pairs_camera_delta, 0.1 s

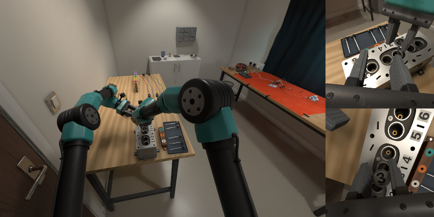R -124 94 826, -28 53 80, 80 -34 50, 31. L -190 25 859, 91 42 -2, -35 72 -60, 40. Camera 737, 0 -81 -59

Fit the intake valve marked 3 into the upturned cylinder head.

R: position x=+0 y=+10 z=+7 rotation rx=+0.0 ry=+0.0 rz=-0.1 grip=-30 | L: position x=+0 y=+0 z=+0 rotation rx=-0.1 ry=-0.1 rz=+0.0
